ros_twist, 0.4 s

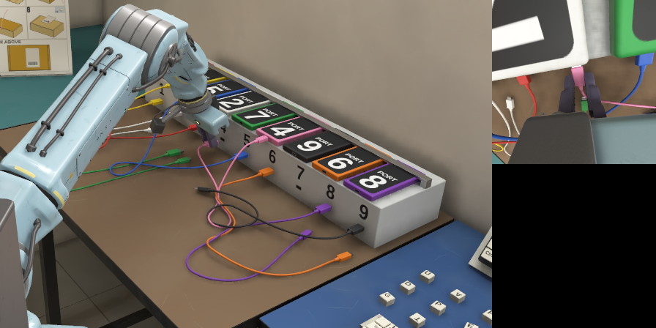R 730 -248 38, 22 -27 -94, -78 -63 0, 14. Base. Camera -579 -297 679, 88 -3 -47, 0 -100 6

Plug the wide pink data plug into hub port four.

twist: {linear: {x: 0.019, y: -0.025, z: 0.003}, angular: {x: 0.01, y: 0.00, z: -0.01}}
gripper: {position: 0.000}
cmd_vel: {linear: {x: 0.000, y: 0.000}, angular: {z: 0.000}}
